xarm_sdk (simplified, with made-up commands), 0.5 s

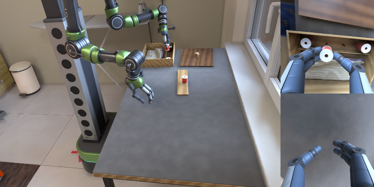R 377 -302 62, 40 0 -92, 88 -26 39, 30, tips 0 -24 145, 12 23 147, -12 23 147. L 422 347 87, 13 -1 -99, 3 -100 2, 25, tips 0 21 145, 12 -21 146, -12 -21 146. Base. Camera 595 -1218 729, -21 81 -55, 98 19 -11
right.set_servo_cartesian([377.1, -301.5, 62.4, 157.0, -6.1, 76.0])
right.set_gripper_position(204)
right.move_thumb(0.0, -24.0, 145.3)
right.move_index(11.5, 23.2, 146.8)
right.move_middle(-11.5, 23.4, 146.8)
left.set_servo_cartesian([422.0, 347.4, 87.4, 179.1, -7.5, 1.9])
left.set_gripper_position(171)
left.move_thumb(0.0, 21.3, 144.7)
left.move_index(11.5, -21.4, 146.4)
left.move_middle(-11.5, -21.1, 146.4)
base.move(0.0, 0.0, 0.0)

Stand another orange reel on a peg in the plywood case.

right.move_index(11.5, 23.5, 146.8)
right.move_middle(-11.5, 24.2, 146.7)
left.set_servo_cartesian([439.7, 345.6, 60.6, 181.3, -7.5, 1.6])
left.set_gripper_position(71)
left.move_thumb(0.0, 11.8, 141.8)
left.move_index(11.5, -13.5, 144.4)
left.move_middle(-11.5, -14.2, 144.3)
